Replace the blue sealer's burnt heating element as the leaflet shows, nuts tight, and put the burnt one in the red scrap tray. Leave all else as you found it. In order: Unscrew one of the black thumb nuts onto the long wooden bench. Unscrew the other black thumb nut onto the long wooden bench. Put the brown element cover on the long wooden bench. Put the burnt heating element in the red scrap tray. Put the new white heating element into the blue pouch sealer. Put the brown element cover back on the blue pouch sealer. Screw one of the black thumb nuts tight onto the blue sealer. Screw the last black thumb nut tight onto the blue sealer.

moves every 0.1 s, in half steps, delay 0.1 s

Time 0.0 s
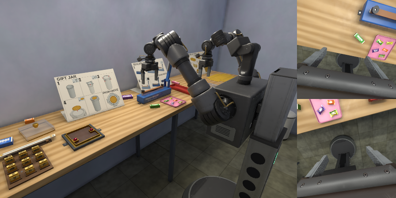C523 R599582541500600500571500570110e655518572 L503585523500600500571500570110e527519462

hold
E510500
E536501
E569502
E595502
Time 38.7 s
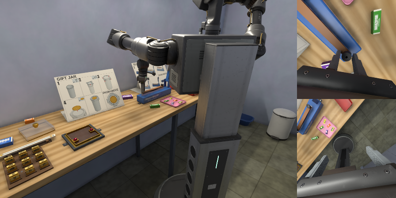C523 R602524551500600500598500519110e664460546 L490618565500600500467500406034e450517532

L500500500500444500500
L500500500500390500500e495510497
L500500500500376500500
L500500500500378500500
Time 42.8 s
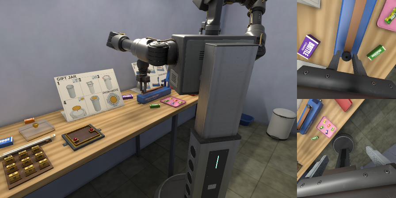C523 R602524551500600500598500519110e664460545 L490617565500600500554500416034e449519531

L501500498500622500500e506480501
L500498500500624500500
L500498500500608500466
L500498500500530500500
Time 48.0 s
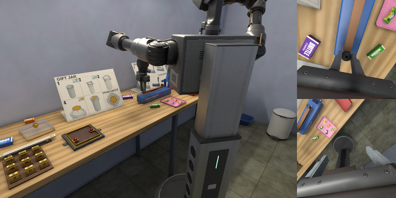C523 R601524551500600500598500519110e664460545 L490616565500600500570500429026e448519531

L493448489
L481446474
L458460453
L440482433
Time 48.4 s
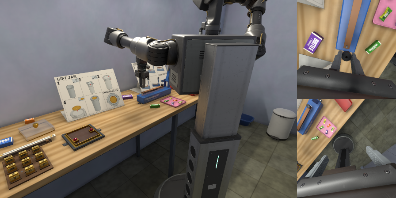C523 R602524551500600500598500519110e664460545 L486606561500600500570500428026e443513525

L430496420500498500500
L427502416e441504412
L429510417e442508406
L435522423
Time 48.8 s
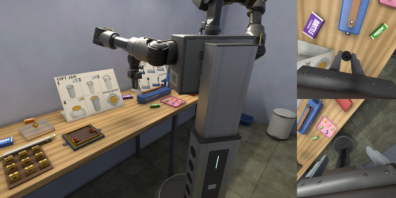C523 R601524551500600500598500519110e664460545 L472607545500600501571500429026e430514507

L449552441
L469580462
L484598481
L495596497
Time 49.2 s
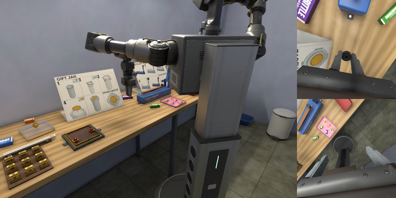C523 R601524550500600500598500519110e664460545 L464620536500600500571500429026e425524499

L500582500e506540518
L503566499
L500548500
L500534500
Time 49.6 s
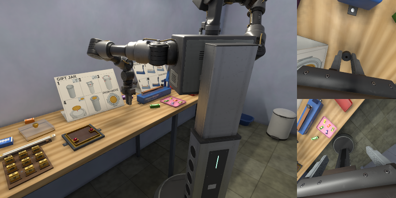C523 R602524551500600500598500519110e664460545 L464634536500600500571500429026e427531502

L500524500
L500520500
L500518500
L500516500
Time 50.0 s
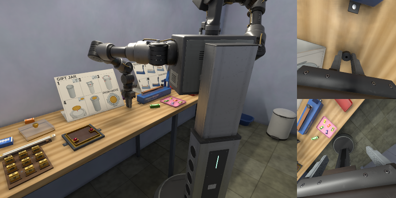C523 R601524551500600500598500519110e664460545 L464639536500600500571500429026e427534503

L501510498
L502504501
L500500500
hold
hold
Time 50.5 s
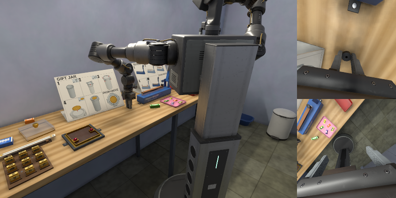C523 R602524551500600500598500519110e664460545 L464640536500600500571500429026e427535503

L500500500500500500514
hold
hold
hold
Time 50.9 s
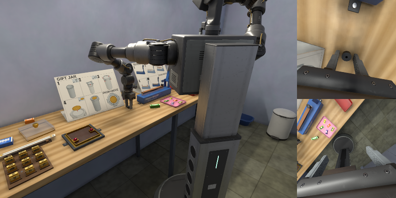C523 R602524551500600500598500519110e664460545 L464640536500600500571500429040e427535503

L500490500
L500472500
L500450500
L501430498
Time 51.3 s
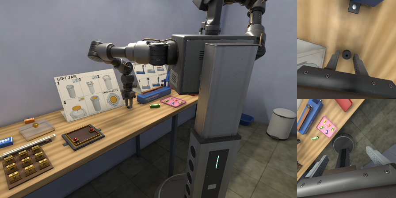C523 R601524551500600500598500519110e664460545 L464636536500600500571500429040e426532502

L502410501e495448485
L502394501e496434484
L510392511499502502500
L526400527499506502500
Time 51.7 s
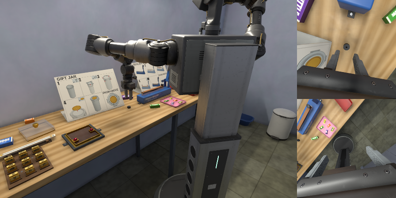C523 R601524551500600500598500519110e664460545 L465616537500600501570501429040e425521499

L549424551498512499500
L567458571498518499500
L579484586498522499500
L582498588499524502500
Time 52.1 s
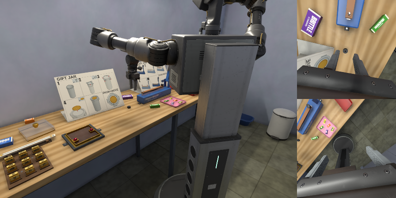C523 R602524551500600500598500519110e664460545 L476606549500600500562500422040e434514513

L585500587500522500503e578488599
L585500587500522500500e582490592
L582498588501522498500e586492583
L582500588503522499500
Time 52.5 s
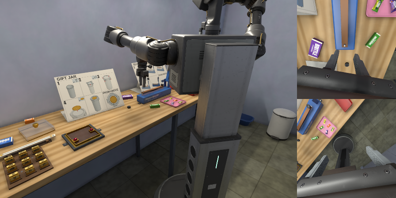C523 R602524551500600500598500519110e664460545 L493606566500600499549499413043e450512531

L581500587502522501500
L581500587500522500500
L581500587500522500500
L582500585503522499500
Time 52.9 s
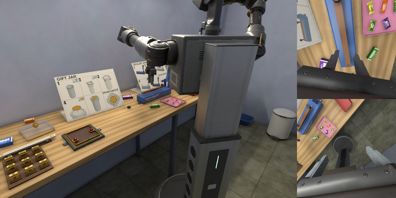C523 R602524551500600500598500519110e664460545 L509606583500600499536499407043e469513544

L582500585503522499500
L578500583502520501500
L571500576502518501500e615504535
L561504565502516501500
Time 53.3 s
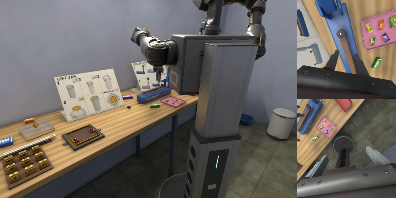C523 R602524551500600500598500519110e664460545 L525606599500600500522500402043e492515553

L542512547502512501500
L520524524
L505524508501502498500
hold
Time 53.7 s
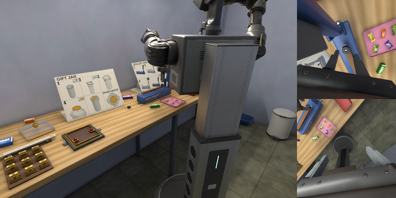C523 R602524551500600500598500519110e664460545 L531610606500600500517500401043e502518555

hold
hold
hold
hold
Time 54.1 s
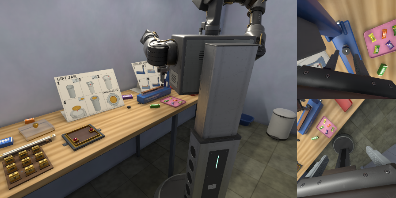C523 R602524551500600500598500519110e664460545 L531610605500600500517500401043e502518555

hold
L499512502500500500495
L499524502500500500493
L500530500
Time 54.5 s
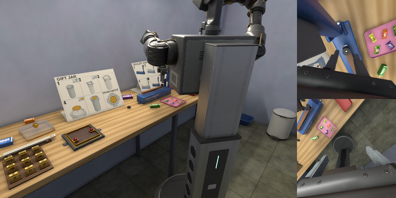C523 R601524551500600500598500519110e664460545 L531612606500600500517500401043e502520555

L500528500
L500526500
L500524500500504500500
L500514500500524500500
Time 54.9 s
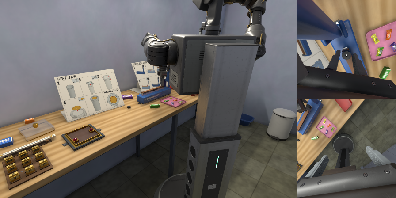C523 R602524551500600500598500519110e664460545 L531618606500600500516500401036e503524556

L500506500500544500500
L500500500500538500500
hold
hold
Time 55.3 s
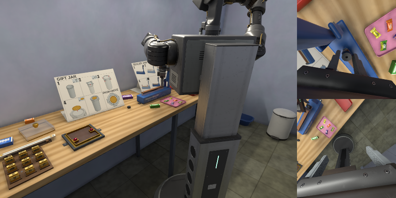C523 R602524551500600500598500519110e664460545 L531618606500600500494500400036e503523556

L500498500502500501464
hold
hold
hold
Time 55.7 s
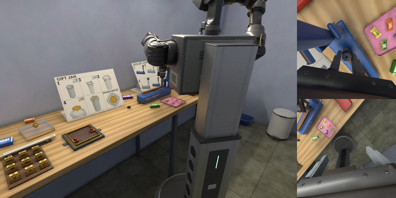C523 R602524551500600500598500519110e664460545 L531618606500600500494500400026e503523556

L500500500500492500500
L500500500500452500500
L500500500500410500500
L500500500500384500500e493522503
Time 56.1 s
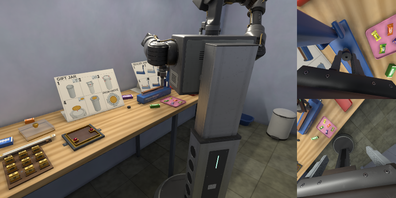C523 R602524551500600500598500519110e664460545 L531618606500600500524500403026e503525556

L500500500500378500500
L500500500500376500500
L500500500500376500500e496514502
Re500500500 L500500500501378498500e498502499
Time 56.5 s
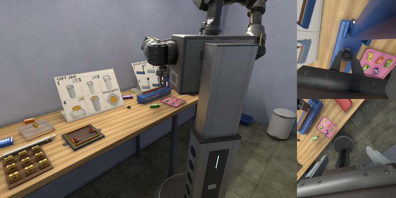C523 R602524551500600500598500519110e664460545 L531618606499600500588500452026e502529556

L500500500501394498510
L500500500500472500508
L500500500500556500500e502486501
L502500501500610500500
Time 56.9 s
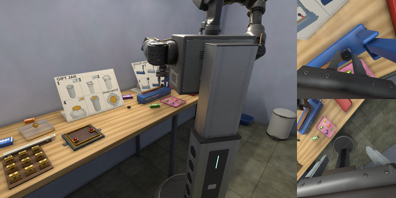C523 R601524551500600500598500519110e664460545 L531618606499600500597501476034e502529556

L500500500500622500500
L500498500500622500500e507466500
L498500499500622500500
L498500499500624500500
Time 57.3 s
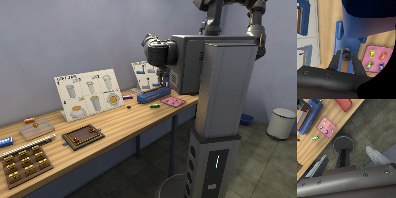C523 R602524551500600500598500519110e664460545 L531618606499600500547500412034e504523556

L501500498500608500466e503498499
L500498500500530500500
L500500500500442500500
L500500500500390500500
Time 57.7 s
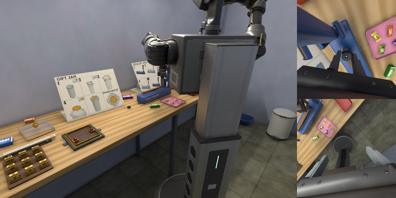C523 R602524551500600500598500519110e664460546 L531618606499600500523500403026e503524556

L500500500501376498500
L500500500501376498500
L500500500500378500500e497518501
L500500500500376500500e501504503
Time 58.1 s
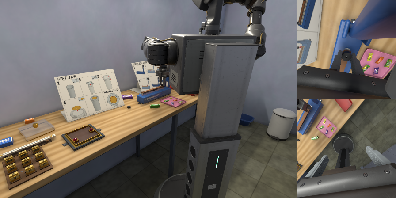C523 R602524551500600500598500519110e664460545 L531618606500600500588500452025e502529556

L500500500500392500510
L500500500500470500509e501490503
L500500500500558500500
L500500500500610500500
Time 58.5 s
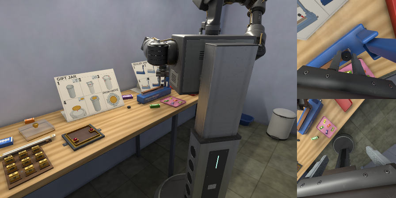C523 R601524551500600500598500519110e664460545 L531618606500600500597500476034e502528556

L500500500500622500500
L500500500500622500500
L500500500500622500500
L500498500500622500500
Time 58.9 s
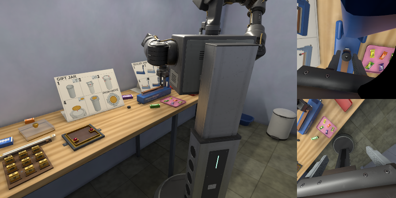C523 R602524551500600500598500519110e664460545 L531618606500600500548500412034e504523556

L500500500500608500466e500490500
L500500500500530500500
L500500500500444500500
L498500499500390500500
